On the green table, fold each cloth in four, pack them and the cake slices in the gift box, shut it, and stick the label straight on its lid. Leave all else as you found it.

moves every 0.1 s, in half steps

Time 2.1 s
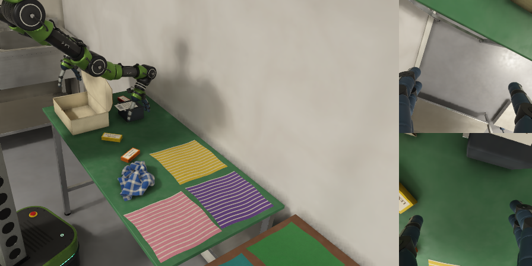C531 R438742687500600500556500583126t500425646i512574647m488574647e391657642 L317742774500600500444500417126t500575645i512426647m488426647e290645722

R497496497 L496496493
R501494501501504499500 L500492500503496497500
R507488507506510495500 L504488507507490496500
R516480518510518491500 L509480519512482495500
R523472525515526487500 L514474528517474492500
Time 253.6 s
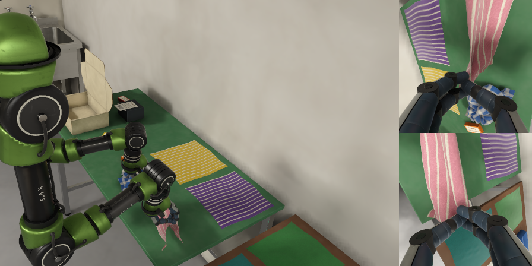C531 R497722473545583533578446532000t500493644i512496645m488500646e424677400 L472722524544583533422554469000t500502643i512497646m488502645e377676494

R466480480520528507500 L532476506520526507500
R463484480518528508500 L537482504518528508500
R464490479517528509500 L535490503517528509500
R466494480514528512500 L533494500514528512500
R468498483512528513500 L533496497512528513500
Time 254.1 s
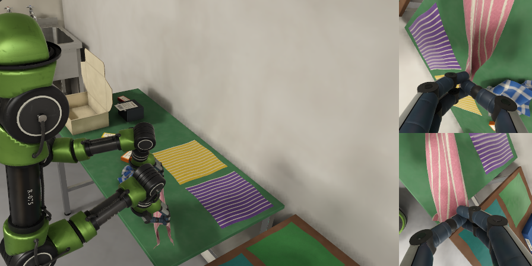C531 R489719468546582534586449506000t500493644i512496645m488500646e416676393 L480719526546582534414551494000t500501643i512497647m488502645e384674494

R468498486509526516500 L534496493509528516500
R468498486509526516500 L536498489511528517500
R468498486509528519500 L539498486509526519500
R468500486509528519500 L539498483509526519500
R469498487509528519500 L539498481508528517500
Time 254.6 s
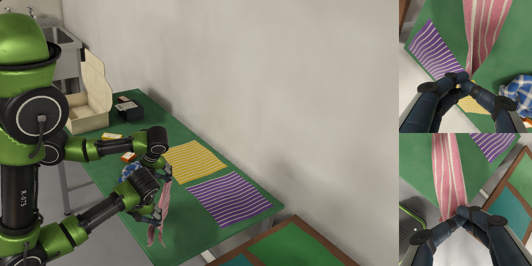C531 R483719465542585531591461485000t500493644i512496645m488500646e411675389 L488719523541586531409539515000t500501643i512497647m488502645e394671494

R471500489508528517500 L536498480508528517500
R471498492508528517500 L535498479508528517500
R472498493506528519500 L535498479505528517500
R473498495505528517500 L535498479505528517500
R473500495503528519500 L535498476502528517500
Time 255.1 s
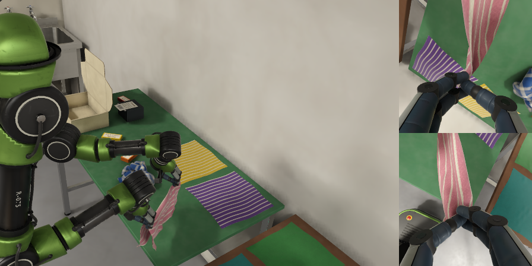C531 R477719464537589526590474464000t500493644i512496645m488500646e408674387 L496719519536589527410526536000t500501643i512497647m488502645e404666493

R473498497503528519500 L534498475503528519500
R475498499503528519500 L534496475502530520500
R474498502502528520500 L532496473501530518500
R477498505502528520500 L531496472501530518500
R478498506501528518500 L528498472501528518500
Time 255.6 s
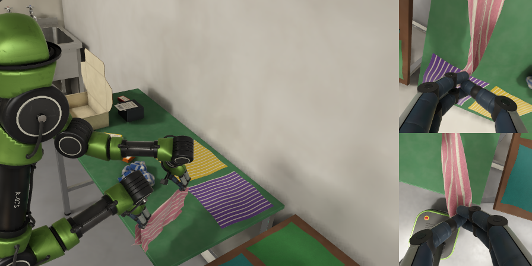C531 R472719464528594521583487446000t500493644i512496645m488500646e407674385 L504719513528594520417513555000t500501643i512497647m488502645e415659491

R481498506499528517500 L528498472499528517500
R480498508498528518500 L527498470496528517500
R480498508498528518500 L525498469496528517500
R481498509495528518500 L525498469495528518500
R483498511495528518500 L524496470495528518500
